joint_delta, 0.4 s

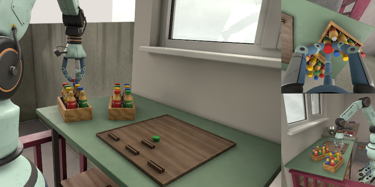R joints -43 24 96 -7 54 -27, 364 342 192, 0 -1 -100, 28 96 -1, 20, tips 0 -19 146, 16 9 146, -14 8 146. Torso joints 272. Base. Camera -105 -475 382, 71 65 -26, 68 -73 6

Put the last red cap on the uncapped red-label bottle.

R482534508497456509485t500512495i485490491m514492493 B500500500
